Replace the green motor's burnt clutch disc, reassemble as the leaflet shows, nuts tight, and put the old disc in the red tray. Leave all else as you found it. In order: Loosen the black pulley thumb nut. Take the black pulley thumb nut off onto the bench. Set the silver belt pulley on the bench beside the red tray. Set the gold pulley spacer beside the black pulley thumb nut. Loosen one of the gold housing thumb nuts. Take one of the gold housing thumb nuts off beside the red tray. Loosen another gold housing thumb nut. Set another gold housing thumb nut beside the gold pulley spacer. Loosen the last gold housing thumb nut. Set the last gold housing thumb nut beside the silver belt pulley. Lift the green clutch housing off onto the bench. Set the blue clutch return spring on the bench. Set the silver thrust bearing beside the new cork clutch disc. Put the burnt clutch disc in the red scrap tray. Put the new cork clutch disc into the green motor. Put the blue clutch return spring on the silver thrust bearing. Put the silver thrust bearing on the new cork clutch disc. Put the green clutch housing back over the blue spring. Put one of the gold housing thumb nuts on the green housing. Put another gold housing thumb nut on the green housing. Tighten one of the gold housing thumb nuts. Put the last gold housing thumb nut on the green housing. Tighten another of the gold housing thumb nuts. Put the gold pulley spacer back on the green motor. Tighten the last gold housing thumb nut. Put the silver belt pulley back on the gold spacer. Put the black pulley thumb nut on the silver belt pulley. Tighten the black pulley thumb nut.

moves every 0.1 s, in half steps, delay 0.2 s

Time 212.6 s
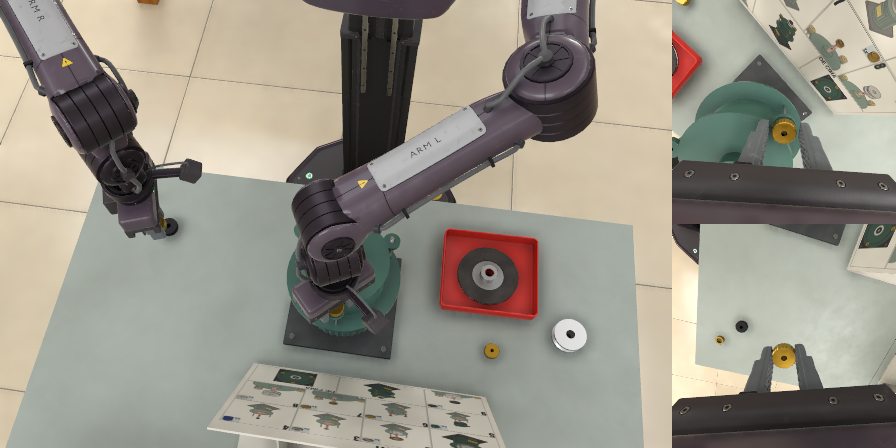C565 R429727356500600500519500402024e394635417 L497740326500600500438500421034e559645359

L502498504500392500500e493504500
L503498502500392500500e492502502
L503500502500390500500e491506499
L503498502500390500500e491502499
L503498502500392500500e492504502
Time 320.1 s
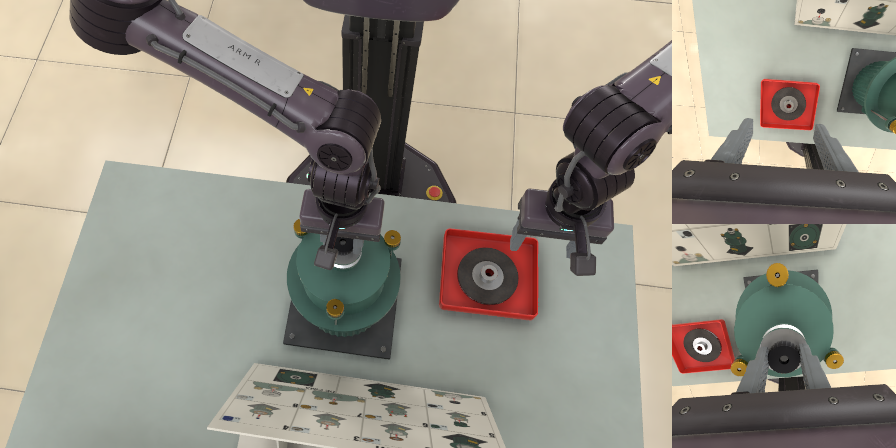C565 R500728347500600499406500535034e440631381 L573718341500600500401500515069e627628387

R500498507501608498500e504506498
R501498505500608500500e504506498
R501498505500610500500e507494500
R501498505498610499500
R501498505498608499500e503500499
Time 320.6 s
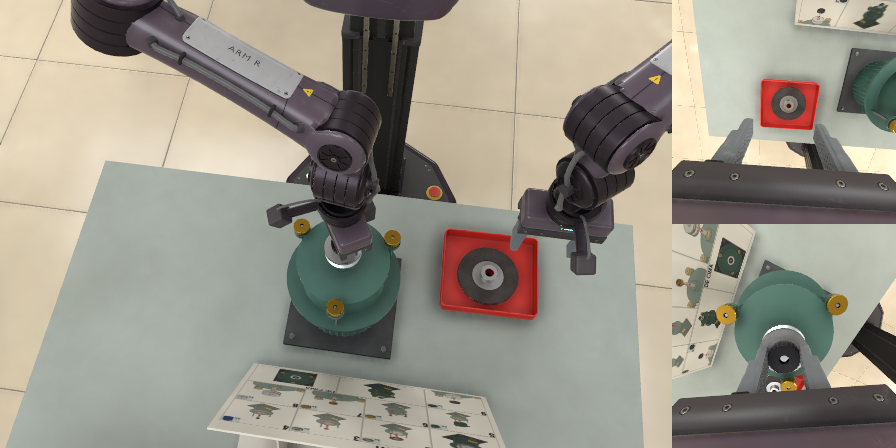C565 R500728347499600500484500599034e440631381 L573718341500600500401500515069e627628387

R502498504499608497500e505500499
R502500504500608500500e505500499
R501498503498610499500e505500499
R501498503498604499514e503498499
R501498503500570500508
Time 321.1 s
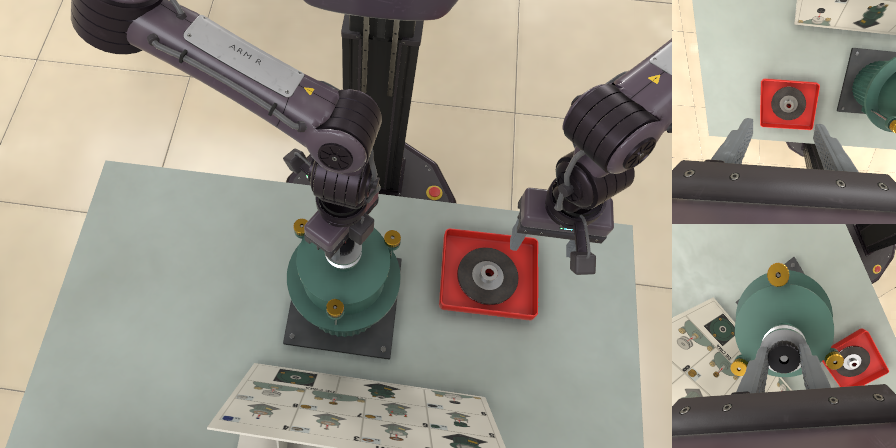C565 R500728347499600500577500564034e440631381 L573717341500600500401500515069e627628387

R501498503500524500500
R501498503498464499500e509488501
R498500503500414500500
R496498502500394500500
R496498502500390500500e516470505
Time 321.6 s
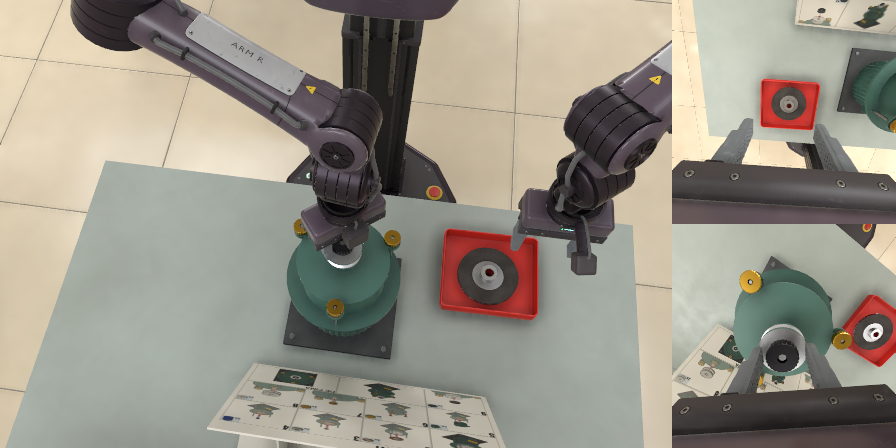C565 R501728347500600500576500564042e441629381 L573718341500600500401500515069e627627387

R496498502500390500500
R499498502500390500500
R499498502500390500500e522470506
R498498503500392500500
R498498503500392500500e525470508
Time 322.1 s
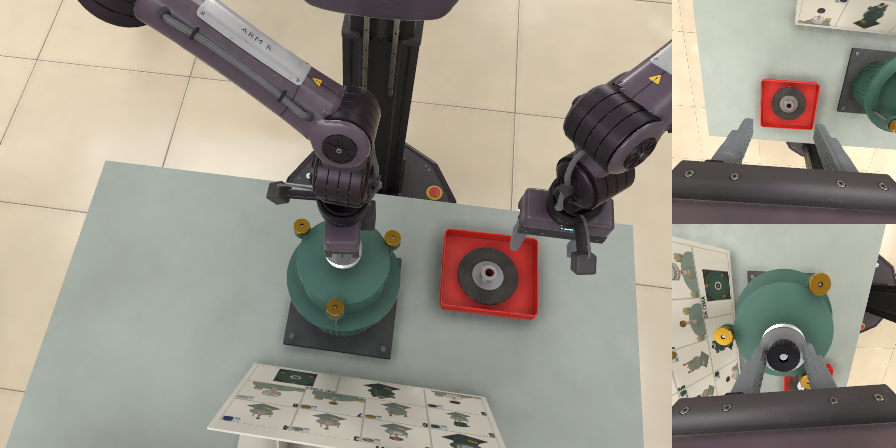C565 R501728347500600500472500596042e446620383 L573718341500600500401500515069e627628387

R498500503500390500500
R498498503500390500500
R499498502500392500500e514488504
R499498502501392498500e501502498
R496498502501392498500e498506496
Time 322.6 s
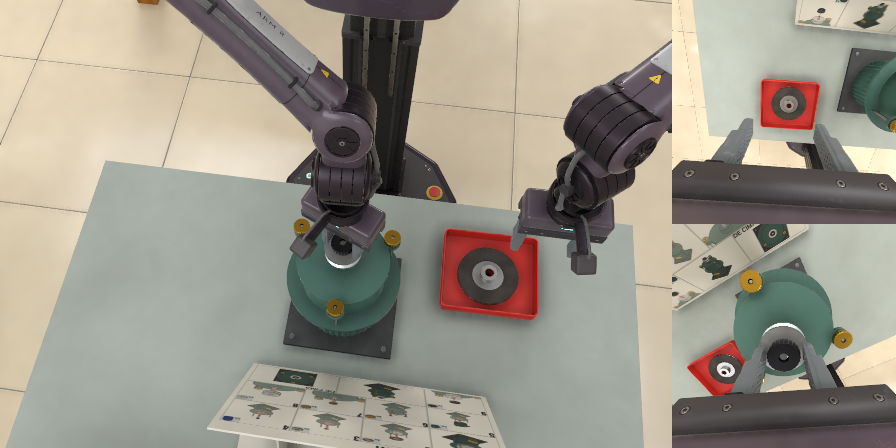C565 R501728347499600500403499524042e451613385 L573717341500600500401500515069e627628387

R496498502500390500500e503500499
R498500503498390499500e507500500
R499500502498392499500e504504498
R499498502500392500500e504504498
R498498503500390500500e504504498
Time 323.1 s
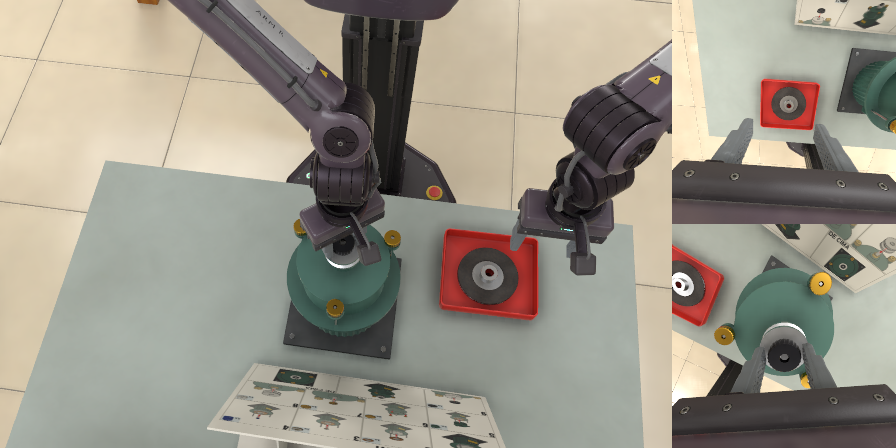C565 R501728347500600500431500428042e451613385 L573717341500600500401500515069e627627387

R498498503500390500500e501504498
R499498502500390500500e505502499
R499498502500398500479e505502499
R498498503500426500500
R498500503500466500500e496510495
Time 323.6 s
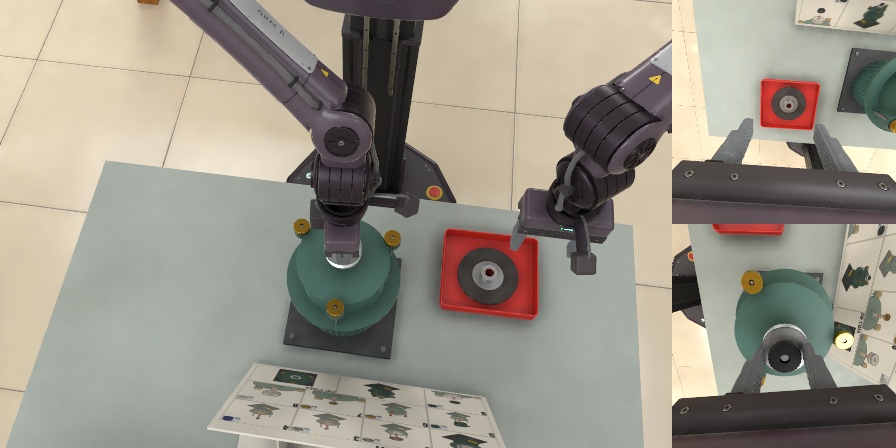C565 R501728347500600500516500401042e451613385 L573718341500600500401500515069e627627387

R499500502500526500500
R498500503500578500500
R498500503500602500500
R498500503501606498500
R497500505500604500500
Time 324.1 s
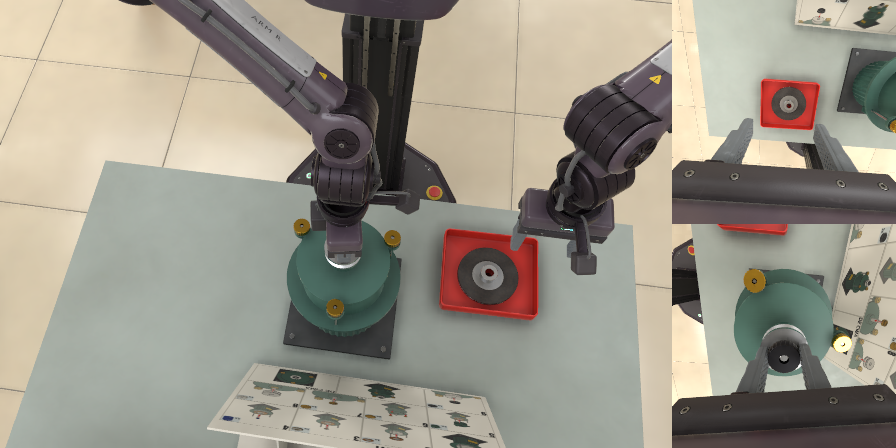C565 R501728347499600500483500402035e447618383 L573718341500600500401500515069e627627387

R497500505500604500500
R497500505500604500500
R499500506500604500500
R499500506498604499500e493522496
R499500506498604499500
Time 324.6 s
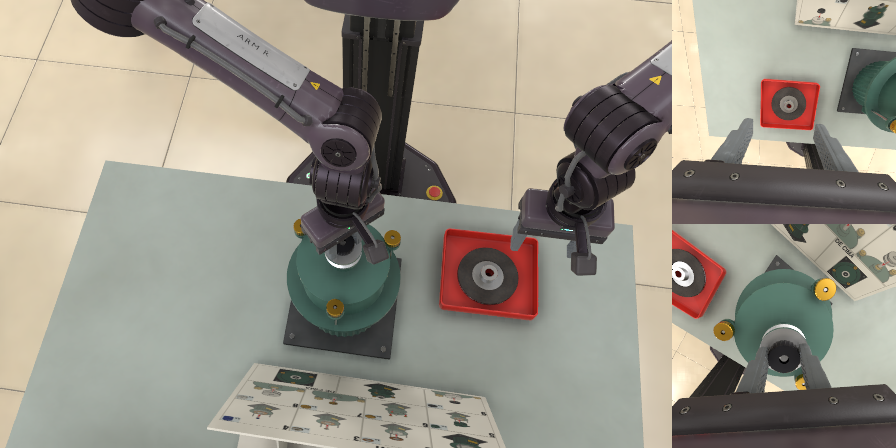C565 R501728347500600500404500471035e442627381 L573718341500600500401500515069e627627387

R499500506500604500500
R499500506501604498500e496526495
R499500506501604498500e501508498
R499500506500604500500e505500499
R501500505500604500500e504506498
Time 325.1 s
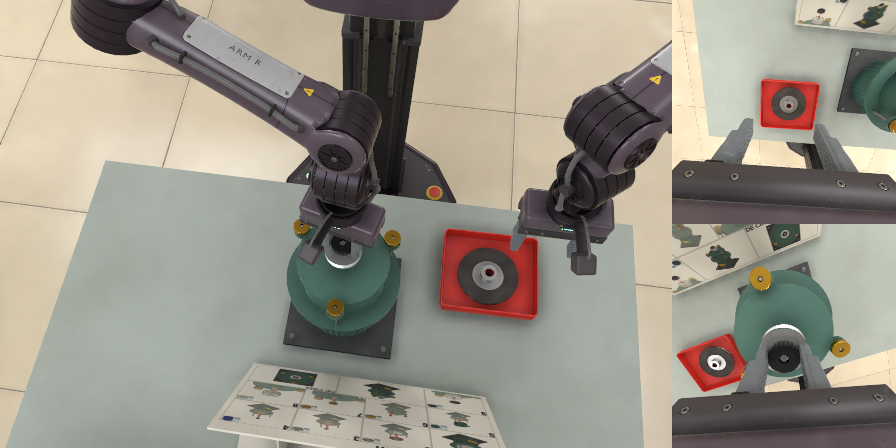C565 R500728347500600500418500557035e440631381 L573718341500600500401500515069e627628387

R501500505500606500500e504504498
R501500505498604499500e503500499
R501500505498604499500e503500499
R501500505498604499500e503502499
R500500504498604499500e503500499
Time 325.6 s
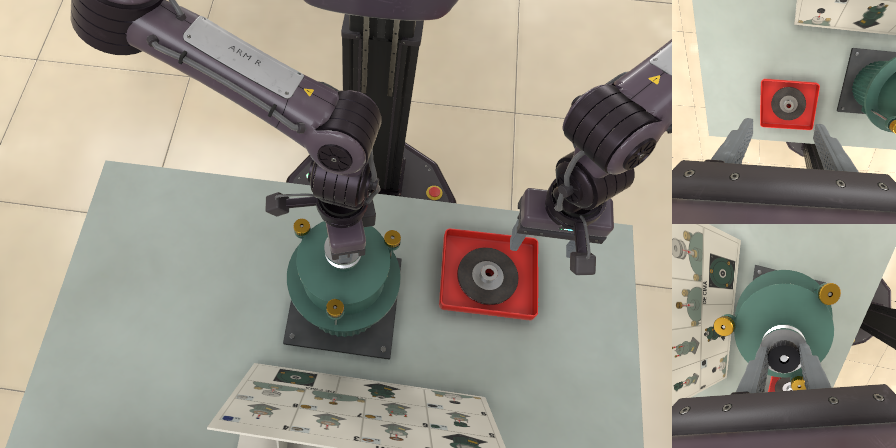C565 R500728347499600500514500599035e440631381 L573718341500600500401500515069e627627387

R501500503498604499500e501506498
R501500503498598499500e505500499
R501500503498562499500
hold
R500498504500506500500
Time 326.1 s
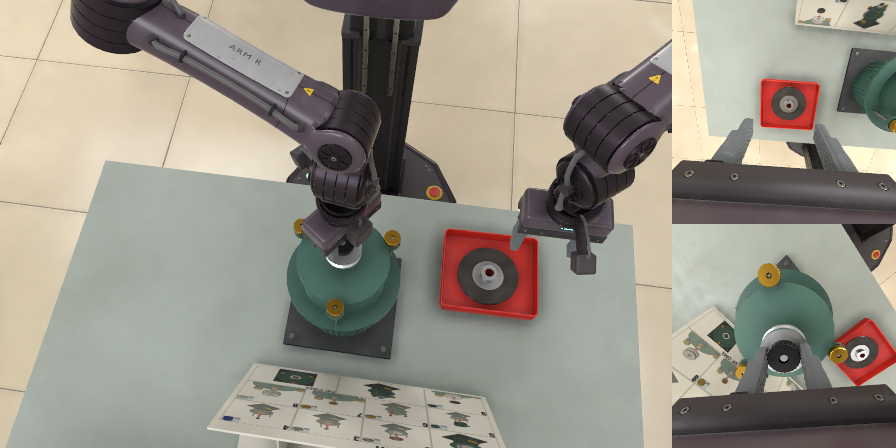C565 R501728347500600500578500563036e440631381 L573718341500600500401500515069e627627387

hold
R500498504500508500500
R500498504500542500500
R500498504500572500500e501508498
R500498504500554500500
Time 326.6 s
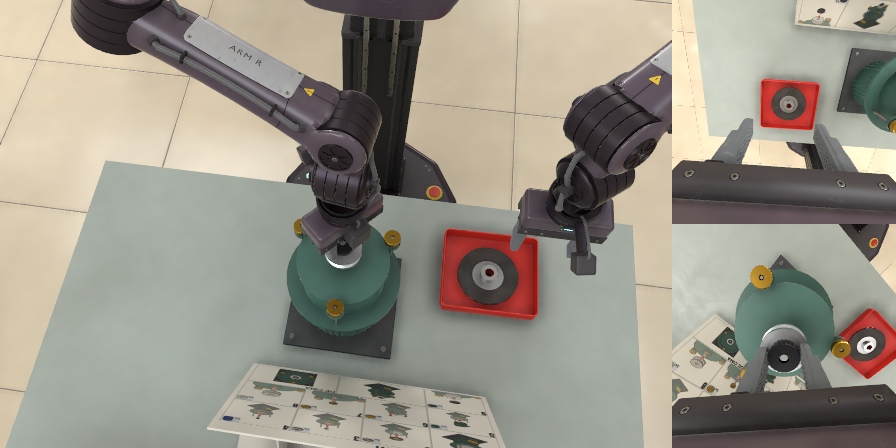C565 R501728347499600500586501552036e440632381 L573717341500600500401500515069e627627387

hold
R500498504500504500500
hold
R501498503498502499516
hold
R501496503
hold
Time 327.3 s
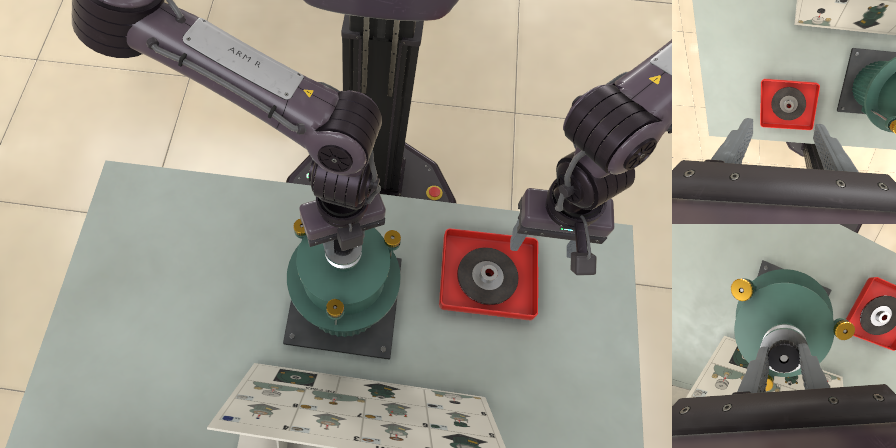C565 R501728347499600500595501531033e440632381 L573717341500600500401500515069e627628387

R498490503
R486466504500498500500
R471442506500492500521e479458516
R438454515500480500500e453452528
R407480524500468500500e429468537
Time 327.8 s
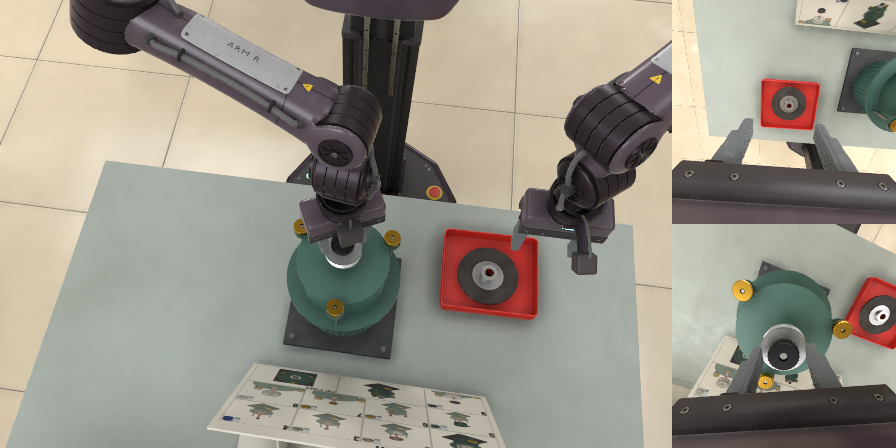C565 R499723347500600500595500532056e437628382 L573718341500600500401499515069e627627387

R393496528501464498500
R390496526500462500500
R394496523500462500500
R395496524502464501500e435490555
R394496526502464501500e439490560
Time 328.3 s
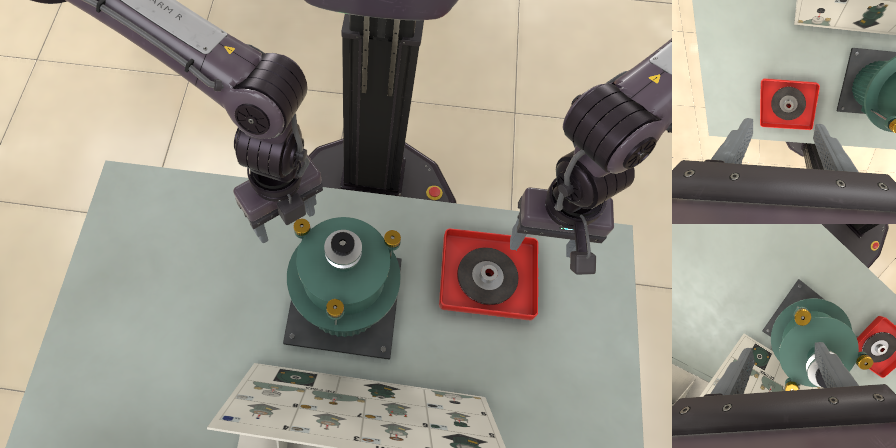C565 R471718354500600499578500562070e415623396 L573717341500600500401500515069e627627387

R394496526499462502500e442496563
R394496526499462502500e445504565
R394496526500464500500e453508565
R401498523500466500500e459510562
R412498520500468500500e470508552
